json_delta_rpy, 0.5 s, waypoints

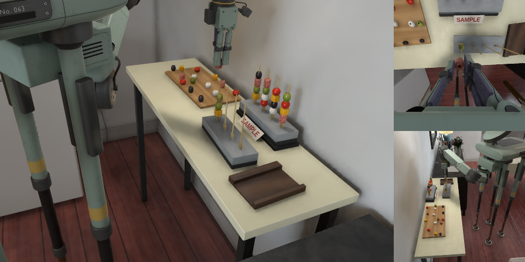R 558 -156 249, 0 0 -100, -51 -86 0, 20. Base. Camera -249 -710 598, 67 52 -53, 63 -78 4

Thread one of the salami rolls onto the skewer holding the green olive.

{"arm": {"position": {"x": 1.8, "y": -8.7, "z": -22.0}, "grip": 0.16}}
